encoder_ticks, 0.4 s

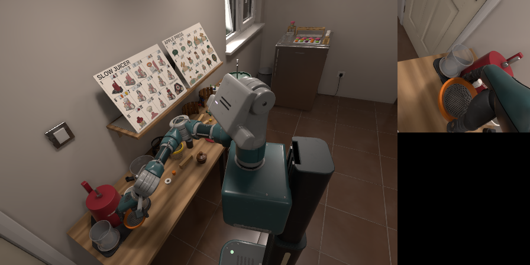R joints 76 25 -88 114 40 -82 74, 495 71 904, 1 -1 -100, 96 28 1, 86, tips 15 -3 124, 23 99 126, 6 97 125, -10 42 56, -22 42 51. Torso joints 670. Base. Camera 47 386 1661, 26 -73 -63, -96 -25 -12
2910,2329,1051,3346,2506,1118,2892,86,15,-3,124,23,99,126,6,97,125,-10,42,56,-22,42,51,670,0,0,2048

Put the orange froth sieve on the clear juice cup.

2962,2208,1088,3094,2584,1181,2778,72,15,11,126,23,94,128,6,87,125,-11,42,56,-22,42,51,669,0,0,2048
